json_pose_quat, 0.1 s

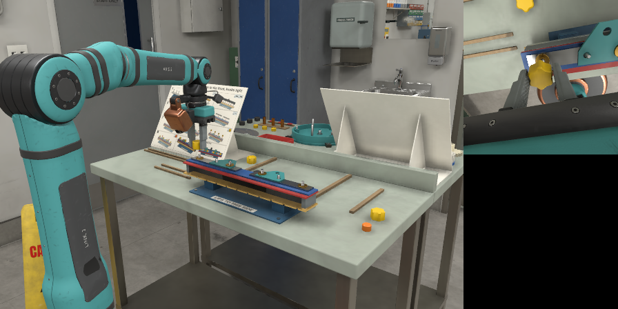R 574 28 135, 0 0 -100, -20 -98 0, 35. Base. Camera -461 -635 477, 85 44 -30, 46 -89 -3
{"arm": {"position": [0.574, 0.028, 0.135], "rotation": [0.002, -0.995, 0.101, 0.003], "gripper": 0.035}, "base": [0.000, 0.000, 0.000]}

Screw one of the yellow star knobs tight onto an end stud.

{"arm": {"position": [0.575, 0.024, 0.130], "rotation": [0.001, -0.996, 0.084, 0.003], "gripper": 0.000}}
